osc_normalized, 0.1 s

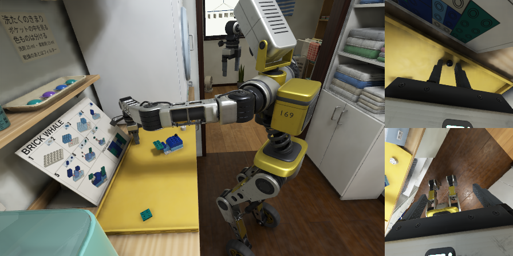R 311 -142 290, 0 0 -100, 0 -100 0, 110. L 545 374 24, 0 0 -100, 84 -54 0, 30. Base. Camera -214 734 571, 59 -61 -53, -74 -67 -6

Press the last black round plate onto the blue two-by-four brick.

[0.000, 0.000, 0.000, 0.000, 0.000, 0.000, -1.00, 0.000, 0.000, 0.000, 0.000, 0.000, 0.000, 1.00, 0.000, 0.000, 0.000]
